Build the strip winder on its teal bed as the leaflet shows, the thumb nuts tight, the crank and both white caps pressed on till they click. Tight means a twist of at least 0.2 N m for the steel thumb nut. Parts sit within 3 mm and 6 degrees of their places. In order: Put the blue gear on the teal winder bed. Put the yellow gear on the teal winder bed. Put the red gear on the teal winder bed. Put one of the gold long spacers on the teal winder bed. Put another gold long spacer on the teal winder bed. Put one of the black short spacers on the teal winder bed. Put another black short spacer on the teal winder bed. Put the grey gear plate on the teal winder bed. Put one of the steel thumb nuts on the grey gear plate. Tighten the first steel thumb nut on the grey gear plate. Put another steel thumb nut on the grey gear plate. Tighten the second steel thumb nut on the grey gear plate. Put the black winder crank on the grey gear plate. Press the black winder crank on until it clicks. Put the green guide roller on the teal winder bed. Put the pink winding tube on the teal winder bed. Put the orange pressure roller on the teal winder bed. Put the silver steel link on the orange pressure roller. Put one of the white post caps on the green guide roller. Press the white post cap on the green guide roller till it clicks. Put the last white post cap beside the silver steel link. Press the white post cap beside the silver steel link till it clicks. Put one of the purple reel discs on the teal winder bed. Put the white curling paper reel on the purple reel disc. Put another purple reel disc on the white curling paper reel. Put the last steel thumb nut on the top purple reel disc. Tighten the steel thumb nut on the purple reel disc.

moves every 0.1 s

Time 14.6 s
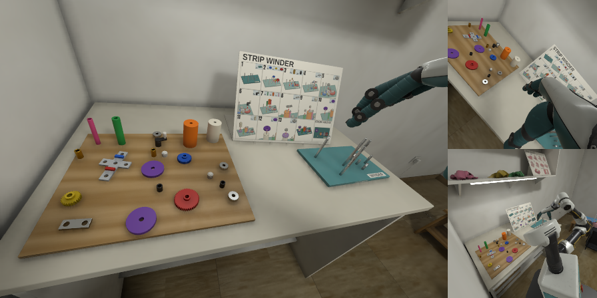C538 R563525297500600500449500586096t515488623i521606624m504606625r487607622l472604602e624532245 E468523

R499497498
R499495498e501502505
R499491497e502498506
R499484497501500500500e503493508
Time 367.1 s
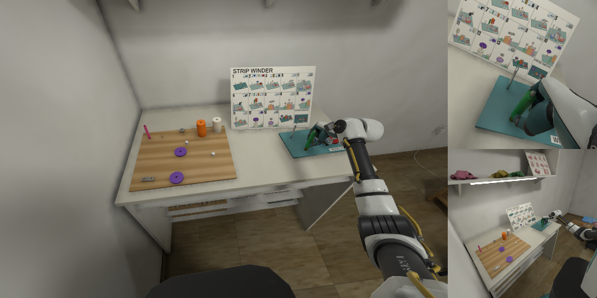C546 R595632388476596512498487599011t515530624i515567626m506545563r490543556l478542550e591605281 E492543

Rt500497500i500499500m500499505r500498504l500498504
Rt500497501i500499500m500498507r500499503l500499503
R500489499m500498508r500498507l501498506
R500475499t500498500m500498504r500499504l500499503
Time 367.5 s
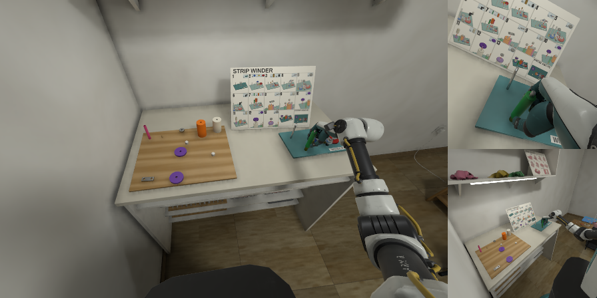C546 R595631388476596512498487599013t515527625i515567626m506543570r490542560l478540554e591604282 E492543

R499464499m500500502r500500504
R498460499m500500502r500500502l500500502
R499460499r500500502
R499461499m500501502r500500502
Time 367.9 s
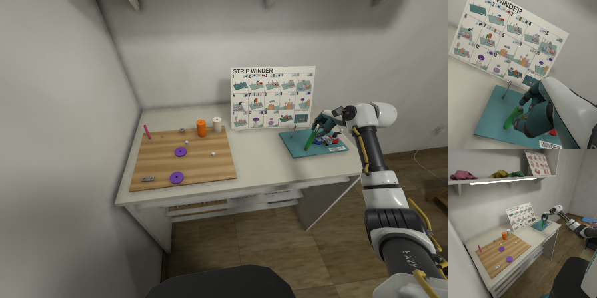C546 R596616388476596513498487599014t515526624i515567626m507542572r490541564l478539557e593600284 E492543

R492464501r500500502l501500502
R481467504499501500500r500499501
R468478508m500501501r500499501
R456492512498501499500
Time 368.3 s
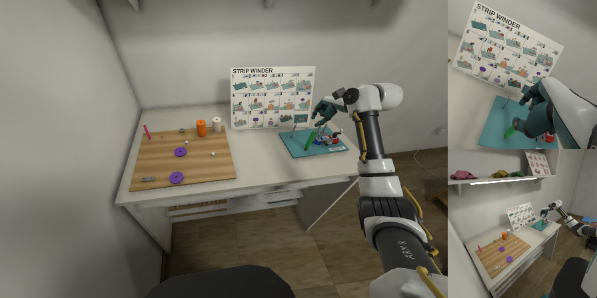C546 R589604390476596512499488599014t515526624i515567626m507543574r490540566l479539559e588598291 E492543

R450503513
R449506513497501499500
R449506513
R450506514498501499500
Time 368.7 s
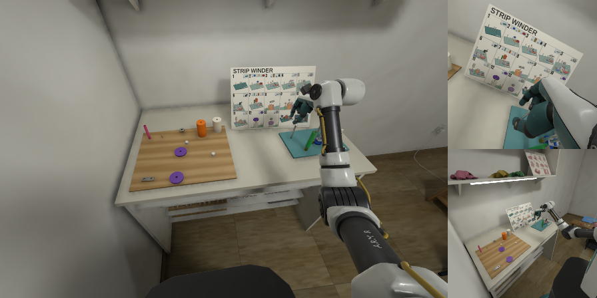C546 R568606396477597509501491600015t515526624i515567626m507544574r490540566l479539559e570602299 E492543

R449507514498501499500
R449506513497501499500
R449506513
R450505513498500499500
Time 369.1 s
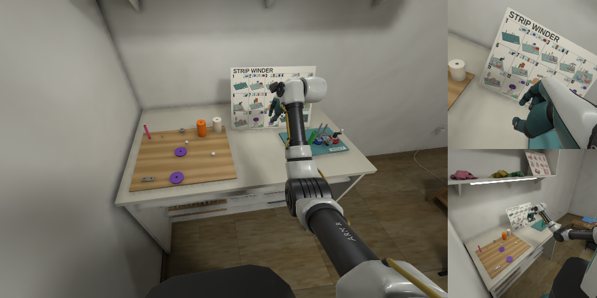C546 R548610402478597505502495600015t515526624i515567626m507544574r490540566l479539559e550601305 E492543

R449506514498501499500
R449506514498501499500
R450506513498501499500
R450506513498501499500
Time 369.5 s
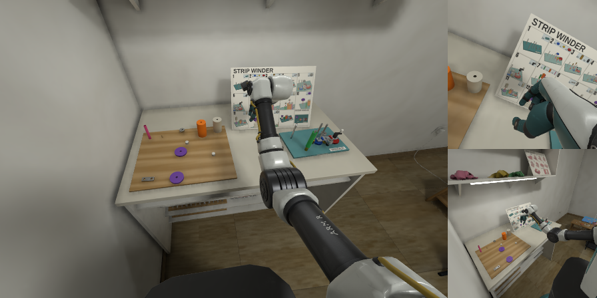C546 R527613408479598502503499600015t515526624i515567626m507544574r490540566l479539559e534595309 E492543

R460504510
R479501504
R496499500500500500500
hold
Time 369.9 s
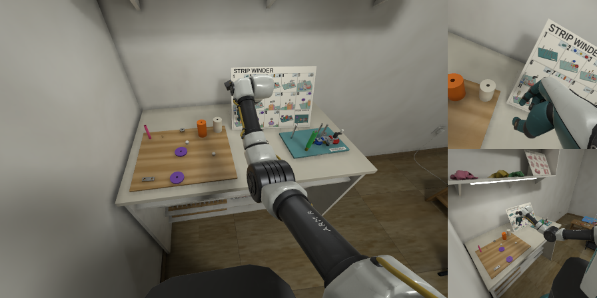C546 R517615411480598501503500600015t515526624i515567626m507544574r490540566l479539559e528591310 E492543

hold
hold
B501500503
B503501513
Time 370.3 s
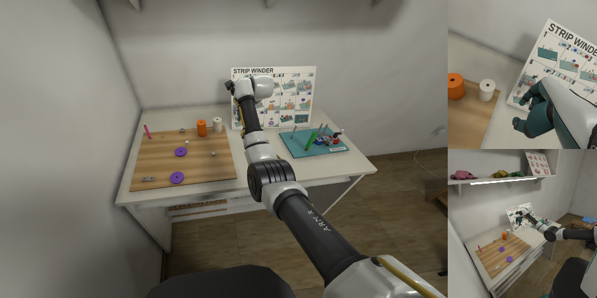C546 R517614411479598501503500600015t515526624i515567626m507544574r490540566l479539559e528590310 E492543

B506502528
B510504543
B513505555
B515506564
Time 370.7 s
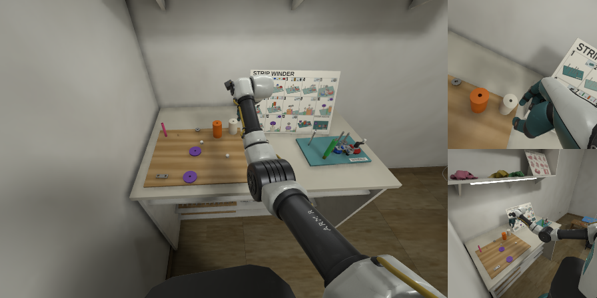C546 R517615412479598501503500600015t515526624i515567626m507544574r490540566l479539559e527590311 E492543

B516507571
B517507575
B517507575
B516507572
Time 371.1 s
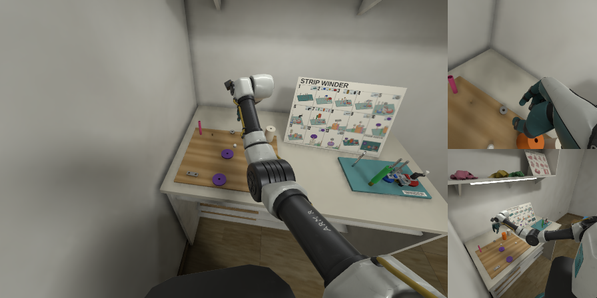C546 R517615411479598500503500600015t515526624i515567626m507544574r490540566l479539559e528590310 E492543

B515506567
B513505557
B511504545
B507503530
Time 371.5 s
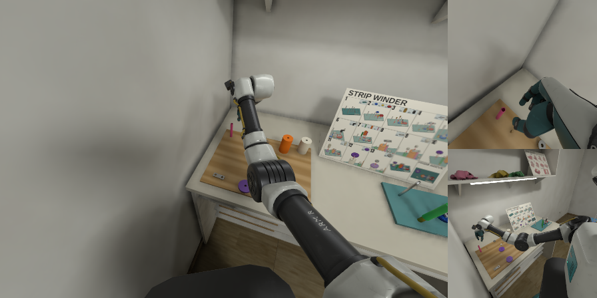C546 R517615411480598500503500600015t515526624i515567626m507544574r490540566l479539559e528591309 E492543

R500497498 B503501515
hold
hold
hold
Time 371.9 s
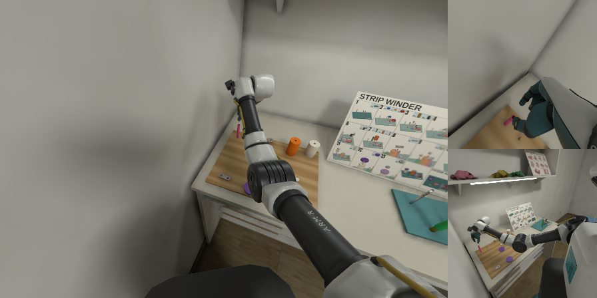C546 R517614411479598501503500600015t515526624i515567626m507544574r490540566l479539559e528591310 E492543

hold
hold
hold
hold
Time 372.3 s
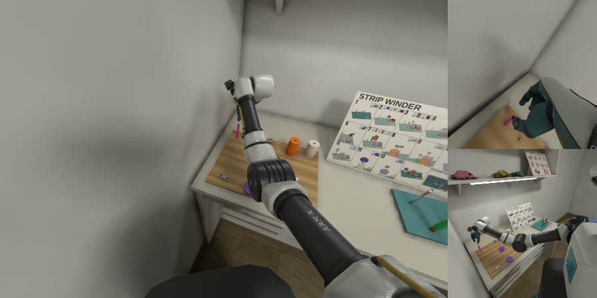C546 R517614411479598500503500600015t515526624i515567626m507544574r490540566l479539559e528590310 E492543

R501512497t500501501i499499500
R502526497500501500500t500503500i500496499
R502529497t501500500i500499500
R501521499t500500499
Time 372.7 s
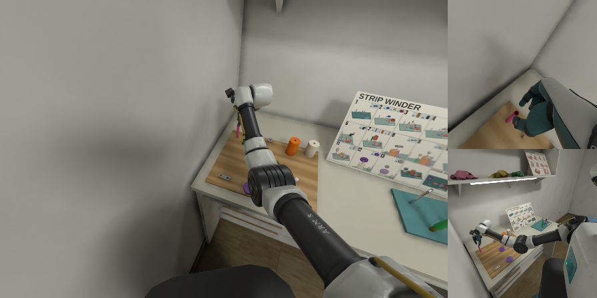C546 R518623411479598500504500600012t515528624i515565625m507544574r490540566l479539559e528594308 E492543

R500514499t500499500
R499509499
hold
R499500498
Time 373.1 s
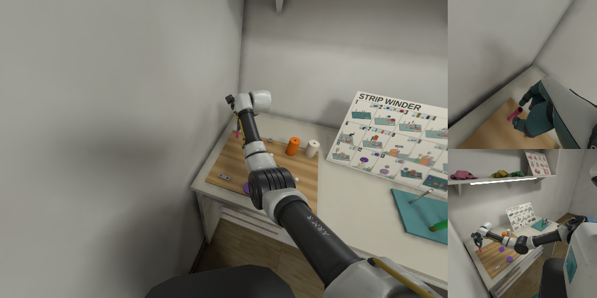C546 R518628411479598500504500600013t515527624i515566626m507544574r490540566l479539559e528595308 E492543

hold
hold
R499498499t500505500i500494500
hold
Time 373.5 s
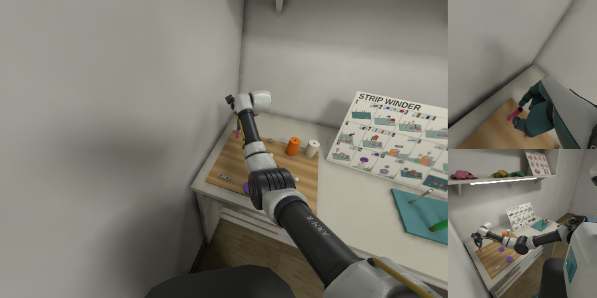C546 R518628411479598501504500600010t515529624i515564626m507544574r490540566l479539559e528595307 E492543

Rt500505500i500494500
Rt500504500i501494500
Rt500504500i501494500
Rt500504500i501494500
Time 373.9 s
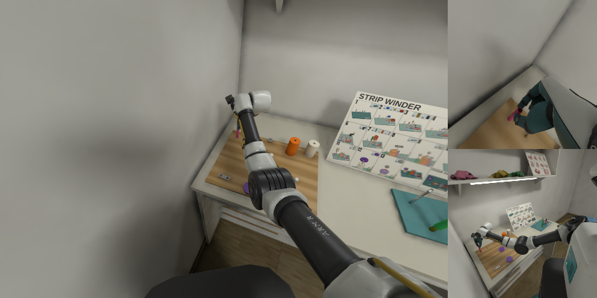C546 R518628411479598501504500600003t515533625i516557626m507544574r490540566l479539559e528595307 E492543

Rt500502500i500497499
Rt500506498i501493497m500500498r500500498l500500499
Rm500500497r500500497l500500497
Rt501509498i502492498m500500497
